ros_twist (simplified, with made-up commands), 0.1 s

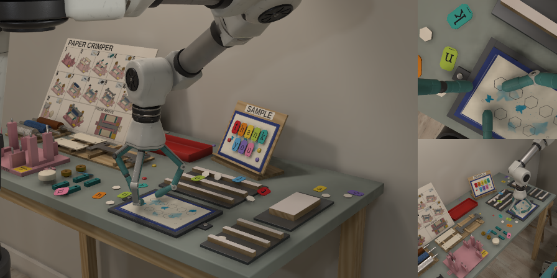R 422 60 -4, 0 8 -100, 6 -100 -8, 46, tips 0 -29 168, 25 15 168, -25 15 168. Base. Camera -344 -830 510, 71 64 -29, 67 -74 0

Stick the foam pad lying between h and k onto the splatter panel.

twist: {linear: {x: 0.032, y: 0.193, z: 0.049}, angular: {x: -0.06, y: 0.00, z: 0.54}}
gripper: {position: 0.034}
thumb: {thumb_x: 0.000, thumb_y: 0.000, thumb_z: 0.000}
index: {index_x: 0.000, index_y: 0.000, index_z: 0.000}
middle: {middle_x: 0.011, middle_y: -0.006, middle_z: 0.002}
cmd_vel: {linear: {x: 0.000, y: 0.000}, angular: {z: 0.00}}
